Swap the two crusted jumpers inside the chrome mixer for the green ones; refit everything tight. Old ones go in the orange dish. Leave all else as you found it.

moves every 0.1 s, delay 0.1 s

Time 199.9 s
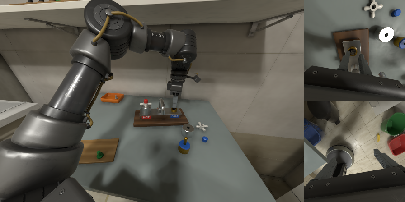C529 R626566256500600500586500449110e621488192 L530571364500600499470500405026e474495330 E531529

hold
L500500499500500500500
hold
L500500500
L500500500
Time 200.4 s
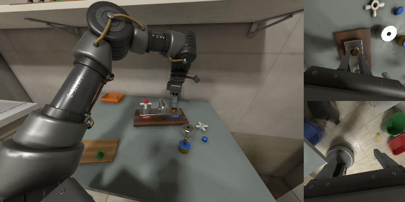C529 R626566256500600500586500449110e621487192 L530572364500600500469500405026e474495331 E531529

L500503500
L500507500
L500509500
L500508500
L500506500
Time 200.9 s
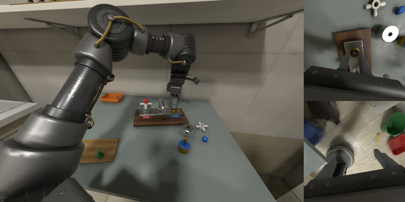C529 R626566256500600500586500449110e621487192 L531574364500600500469500405026e474497332 E531529

hold
L499501500
hold
L500500500500500500474
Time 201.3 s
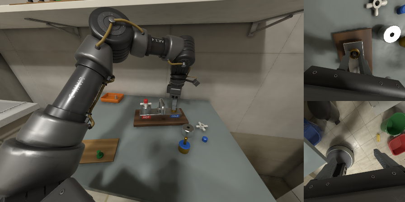C529 R626566256500600500586500449110e621487192 L531575364500600500469500405026e474497333 E531529

hold
hold
hold
hold
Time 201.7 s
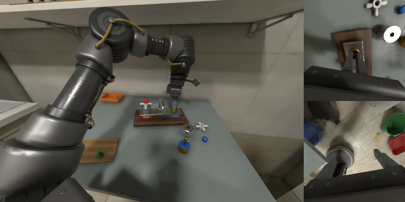C529 R626566256500600500586500449110e621487192 L531575364500600500469500405010e474497333 E531529

hold
hold
hold
L499489500
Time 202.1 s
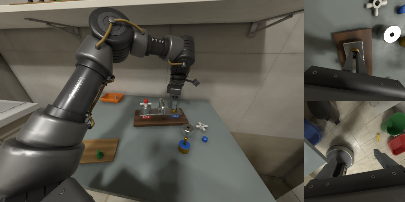C529 R626566256500600500586500449110e621487192 L531575364500600500469500405010e474497333 E531529

L499479501
L495476504
L488481509
L477487518
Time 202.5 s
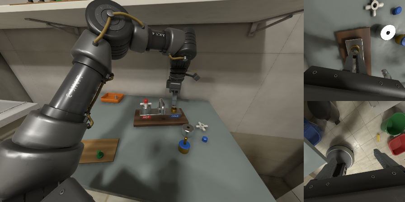C529 R626566256500600500586500449110e621487192 L529568366500600500469500405010e474495330 E531529

L469492525
L464496528
L463499529
L463502529
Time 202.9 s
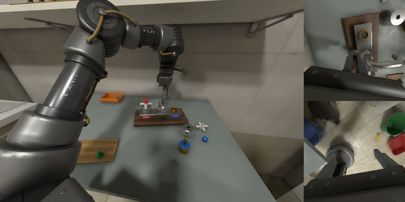C529 R627566256500600500586500449110e621487192 L517565375500600500469500405010e469493330 E531529

L465505528
L473505522
L482504515
L491502507
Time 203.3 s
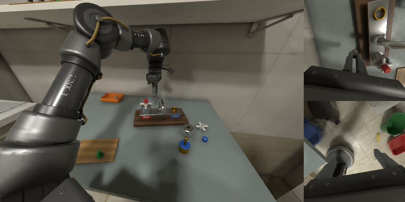C529 R627566256500600500586500449110e621487192 L504567385500600500469500405010e463495334 E531529

hold
hold
hold
B497500505
B488500519
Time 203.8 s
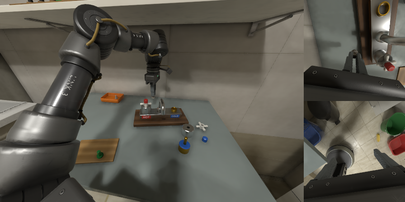C529 R626566256500600500586500449110e621487192 L503567387500600500469500405010e462496335 E531529

L499499499 B476499539
R497498499 L496498498 B466498557
B462497566
B464498561
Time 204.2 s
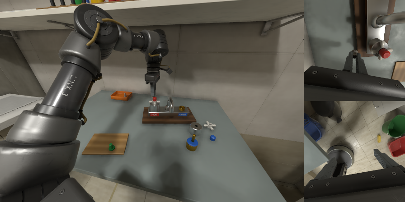C529 R626566256499600500586500449110e620487192 L502567386500600500469500405010e462496334 E531529

L501500500 B472498548
B484499528
L503501501
R502501501 L503502502
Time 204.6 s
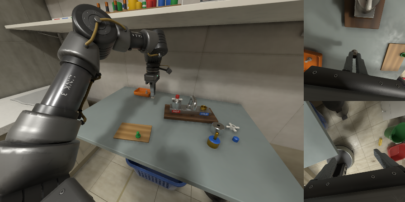C529 R626565256500600500586500449110e621487193 L503567387501600500469500405010e462496335 E531529

hold
hold
hold
hold
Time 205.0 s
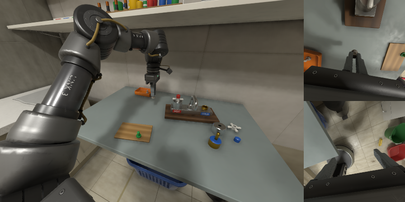C529 R626566256500600500586500449110e621487192 L503567387500600500469500405010e462496335 E531529

hold
hold
hold
hold
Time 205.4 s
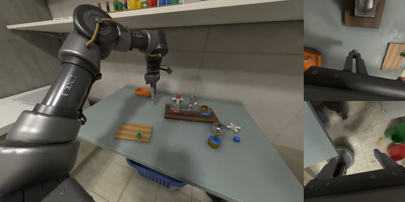C529 R626566256500600500586500449110e621487192 L503567387500600500469500405010e462496335 E531529

L497501507502502500500
L494503515504506499500
L490505527507510499500
L487506536510513499500
